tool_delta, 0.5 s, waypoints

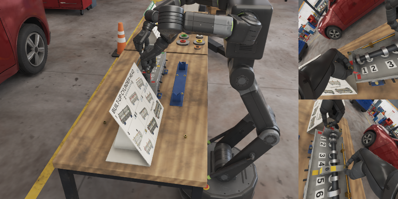R -47 670 1514, 0 100 0, -67 0 -74, 1, tips 14 35 124, 16 57 125, 6 44 65, -9 41 57, -21 41 52. L -15 670 1310, 0 100 0, 100 0 7, 1, tips 16 -35 124, 17 -57 125, 7 -44 66, -10 -41 58, -21 -40 53. Base. Camera 860, -1 55 84, 100 1 0

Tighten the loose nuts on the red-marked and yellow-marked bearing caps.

R500499500500500577499t503516495i503482493m500501498r499503498l500501499 L500499500500500575499t501485494i502515494m500499497r499498498l500499498 B500500500
